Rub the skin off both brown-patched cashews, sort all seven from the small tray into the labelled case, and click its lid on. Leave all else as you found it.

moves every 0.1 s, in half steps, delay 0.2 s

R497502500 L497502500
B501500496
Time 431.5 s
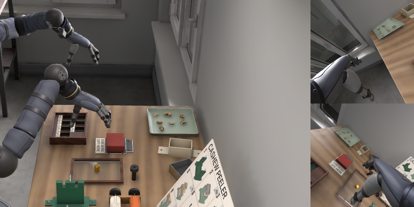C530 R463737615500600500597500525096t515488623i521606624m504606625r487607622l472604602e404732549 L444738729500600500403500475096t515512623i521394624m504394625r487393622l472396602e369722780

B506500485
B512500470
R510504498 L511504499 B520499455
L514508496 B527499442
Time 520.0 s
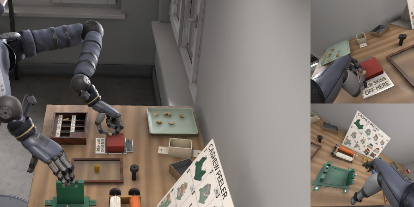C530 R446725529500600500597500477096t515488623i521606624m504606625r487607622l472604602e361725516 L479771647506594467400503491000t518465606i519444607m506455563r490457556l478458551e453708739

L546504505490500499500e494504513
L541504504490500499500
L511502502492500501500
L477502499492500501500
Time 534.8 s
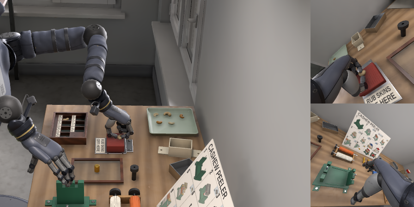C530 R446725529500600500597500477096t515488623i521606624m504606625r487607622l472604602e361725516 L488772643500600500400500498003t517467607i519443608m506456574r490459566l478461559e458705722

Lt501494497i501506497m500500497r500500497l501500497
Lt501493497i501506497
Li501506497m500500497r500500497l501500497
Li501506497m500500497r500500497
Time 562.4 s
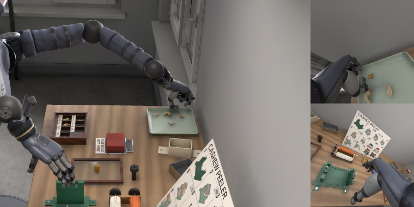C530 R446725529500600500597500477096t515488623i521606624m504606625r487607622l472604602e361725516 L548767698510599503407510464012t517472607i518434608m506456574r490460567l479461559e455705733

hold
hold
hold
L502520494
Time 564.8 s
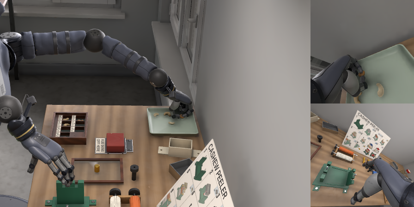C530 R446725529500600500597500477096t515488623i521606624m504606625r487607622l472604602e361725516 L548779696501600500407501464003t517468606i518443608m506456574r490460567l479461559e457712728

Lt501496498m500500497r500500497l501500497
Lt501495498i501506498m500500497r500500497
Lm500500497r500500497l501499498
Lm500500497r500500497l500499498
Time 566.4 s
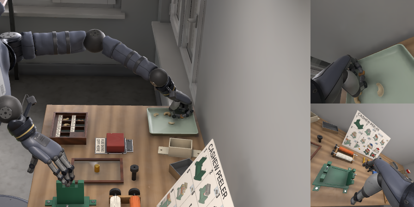C530 R446725529500600500597500477096t515488623i521606624m504606625r487607622l472604602e361725516 L548779695500600500407500464001t518465606i519444607m507455563r490458556l478458551e457712728

hold
hold
hold
hold
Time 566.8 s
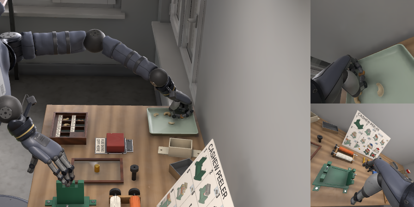C530 R446725529500600500597500477096t515488623i521606624m504606625r487607622l472604602e361725516 L548779695500600500407500464001t518465606i519444607m507455563r490457556l478458551e457712728

hold
hold
hold
hold
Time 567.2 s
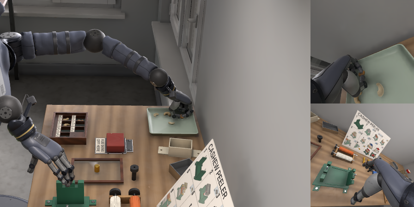C530 R446725529500600500597500477096t515488623i521606624m504606625r487607622l472604602e361725516 L548779695500600500407500464001t518465606i519444607m507455563r490457556l478458551e457712728

hold
hold
L497476500
L489450498e493464515
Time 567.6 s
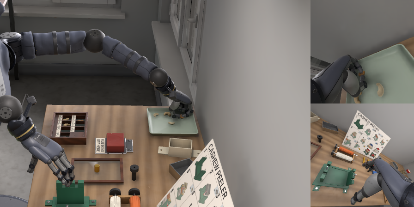C530 R446725529500600500597500477096t515488623i521606624m504606625r487607622l472604602e361725516 L548779695500600500407500464001t518465606i519444607m507455563r490457556l478458551e457712728

L461432490501498498500
L426432481501494496500
L402452473502492494500
L389478470502492494500e477466546
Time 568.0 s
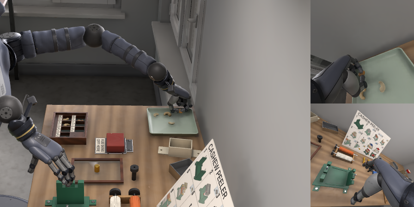C530 R446725529500600500597500477096t515488623i521606624m504606625r487607622l472604602e361725516 L545770694500600500407500464001t518465606i519444607m507455563r490457556l478458551e455706731

L383496468504492495500e480470533
L380500468504492495500
L380500468504490495500
L383500468502490494500
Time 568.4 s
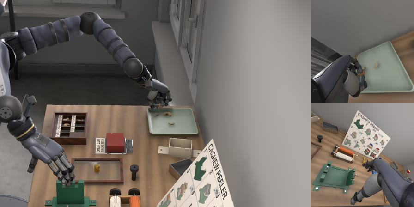C530 R446725529500600500597500477096t515488623i521606624m504606625r487607622l472604602e361725516 L522764688506600502409506458001t518465606i519444607m507455563r490457556l478458551e450698741

L381502466502492494500e502486486
L381500466504492495500e507480474
L381500466504492495500
L380500465504492495500
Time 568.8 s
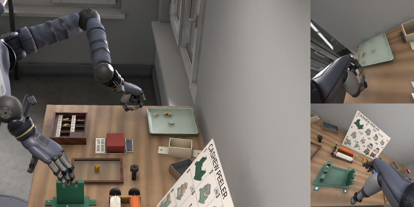C530 R446725529500600500597500477096t515488623i521606624m504606625r487607622l472604602e361725516 L497764681511599505413512453001t518465606i519444607m507455563r490457556l478458551e449695742

L380502465504490495500e520486428
L382504465504490495500e514454401
L386512468505492497500e504438379
L396520471505494497500e501454377
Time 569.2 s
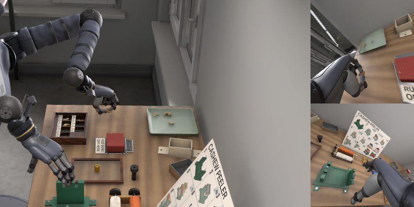C530 R446725529500600500597500477096t515488623i521606624m504606625r487607622l472604602e361725516 L472764674515599508416517448001t518465606i519444607m507455563r490457556l478458551e453693732

L422526478e498476398
L451524487e495486429
L477516496e494492464
L493506499
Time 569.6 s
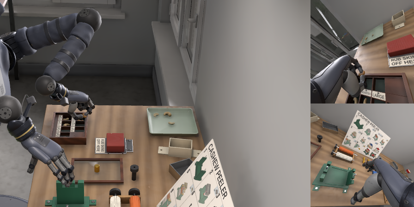C530 R446725529500600500597500477096t515488623i521606624m504606625r487607622l472604602e361725516 L451767668518598512419521445001t518465606i519444607m507455563r490457556l478458551e453683708

hold
hold
hold
hold
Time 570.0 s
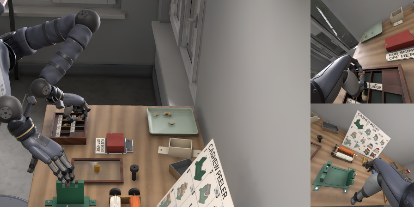C530 R446725529500600500597500477096t515488623i521606624m504606625r487607622l472604602e361725516 L448769668517598512419521445001t518465606i519444607m507455563r490457556l478458551e453682703

hold
hold
hold
hold
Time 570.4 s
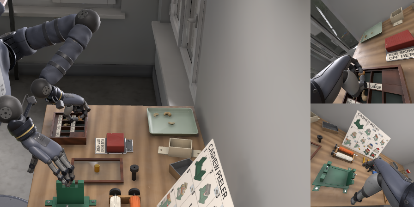C530 R446725529500600500597500477096t515488623i521606624m504606625r487607622l472604602e361725516 L448769667517598512419521445001t518465606i519444607m507455563r490457556l478458551e453682703

hold
hold
hold
hold
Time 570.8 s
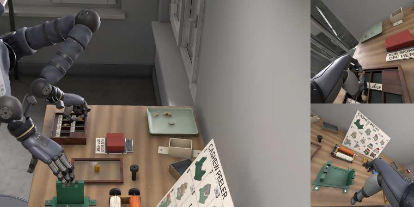C530 R446725529500600500597500477096t515488623i521606624m504606625r487607622l472604602e361725516 L448769667517598512419521445001t518465606i519444607m507455563r490457556l478458551e453682703

hold
hold
hold
hold
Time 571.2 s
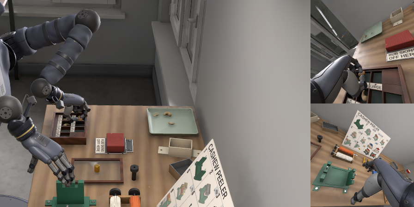C530 R446725529500600500597500477096t515488623i521606624m504606625r487607622l472604602e361725516 L448769667517598512419521445001t518465606i519444607m507455563r490457556l478458551e453682703

hold
hold
hold
hold
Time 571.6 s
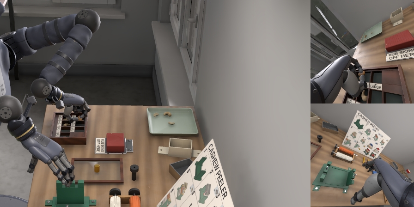C530 R446725529500600500597500477096t515488623i521606624m504606625r487607622l472604602e361725516 L448769667517598512419521445001t518465606i519444607m507455563r490457556l478458551e453682703

hold
hold
hold
hold
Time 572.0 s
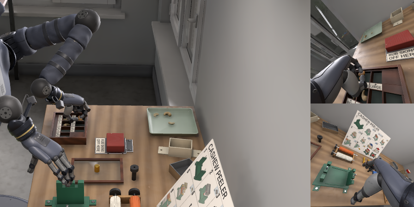C530 R446725529500600500597500477096t515488623i521606624m504606625r487607622l472604602e361725516 L448769667517598512419521445001t518465606i519444607m507455563r490457556l478458551e453682703

hold
hold
Lt502496499
hold
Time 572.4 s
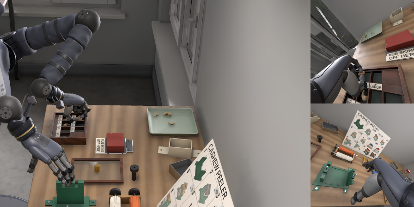C530 R446725529500600500597500477096t515488623i521606624m504606625r487607622l472604602e361725516 L448769667517598512419521445001t518465606i519444607m507455563r490457556l478458551e453682703

hold
Lt500495497
hold
hold
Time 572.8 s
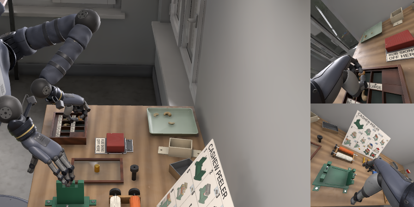C530 R446725529500600500597500477096t515488623i521606624m504606625r487607622l472604602e361725516 L448769667517598512419521445001t519466606i519444607m507455563r490457556l478458551e453682703

hold
hold
hold
hold
